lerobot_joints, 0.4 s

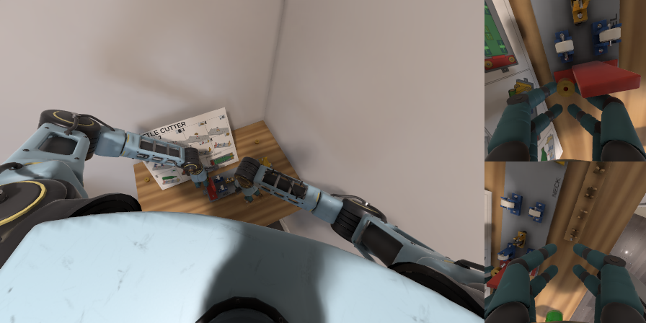R joints 31 9 -79 91 32 -89 -159, 308 41 130, 0 0 -100, -57 -82 0, 22, tips 19 -19 131, 19 19 131, -19 19 131, -19 -19 131. L joints 62 51 -120 97 -124 44 -90, 338 259 58, 0 0 -100, -92 -40 0, 21, tips 18 19 131, 19 -18 131, -19 -12 129, -19 12 129. Torso joints 944. Base. Camera 115 15 804, 43 10 -90, 22 -98 0
{"right_j1.pos": 31.4, "right_j2.pos": 9.1, "right_j3.pos": -79.0, "right_j4.pos": 91.0, "right_j5.pos": 32.2, "right_j6.pos": -88.8, "right_j7.pos": -158.9, "right_grip.pos": 20, "right_thumb_x.pos": 18.6, "right_thumb_y.pos": -19.4, "right_thumb_z.pos": 131.4, "right_index_x.pos": 18.6, "right_index_y.pos": 19.2, "right_index_z.pos": 130.8, "right_middle_x.pos": -18.6, "right_middle_y.pos": 19.4, "right_middle_z.pos": 131.4, "right_ring_x.pos": -18.6, "right_ring_y.pos": -19.3, "right_ring_z.pos": 130.6, "left_j1.pos": 61.7, "left_j2.pos": 50.7, "left_j3.pos": -120.2, "left_j4.pos": 97.0, "left_j5.pos": -124.2, "left_j6.pos": 44.1, "left_j7.pos": -90.3, "left_grip.pos": 19, "left_thumb_x.pos": 18.5, "left_thumb_y.pos": 19.3, "left_thumb_z.pos": 130.9, "left_index_x.pos": 18.6, "left_index_y.pos": -18.0, "left_index_z.pos": 131.5, "left_middle_x.pos": -18.6, "left_middle_y.pos": -11.5, "left_middle_z.pos": 129.0, "left_ring_x.pos": -18.6, "left_ring_y.pos": 11.6, "left_ring_z.pos": 129.3, "t1.pos": 944.3, "forward.pos": 0.0, "left.pos": 0.0, "turn_left.pos": 0.0}

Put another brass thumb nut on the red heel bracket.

{"right_j1.pos": 31.4, "right_j2.pos": 9.1, "right_j3.pos": -79.0, "right_j4.pos": 91.0, "right_j5.pos": 32.2, "right_j6.pos": -88.8, "right_j7.pos": -158.9, "right_grip.pos": 20, "right_thumb_x.pos": 18.6, "right_thumb_y.pos": -19.4, "right_thumb_z.pos": 131.5, "right_index_x.pos": 18.6, "right_index_y.pos": 19.1, "right_index_z.pos": 130.8, "right_middle_x.pos": -18.6, "right_middle_y.pos": 19.3, "right_middle_z.pos": 131.4, "right_ring_x.pos": -18.6, "right_ring_y.pos": -19.4, "right_ring_z.pos": 130.5, "left_j1.pos": 61.4, "left_j2.pos": 50.1, "left_j3.pos": -120.2, "left_j4.pos": 96.2, "left_j5.pos": -124.3, "left_j6.pos": 43.7, "left_j7.pos": -90.7, "left_grip.pos": 5, "left_thumb_x.pos": 18.5, "left_thumb_y.pos": 14.8, "left_thumb_z.pos": 129.6, "left_index_x.pos": 18.6, "left_index_y.pos": -12.0, "left_index_z.pos": 129.5, "left_middle_x.pos": -18.6, "left_middle_y.pos": -12.3, "left_middle_z.pos": 129.9, "left_ring_x.pos": -18.6, "left_ring_y.pos": 12.4, "left_ring_z.pos": 129.3, "t1.pos": 944.3, "forward.pos": -0.1, "left.pos": 0.0, "turn_left.pos": 0.0}
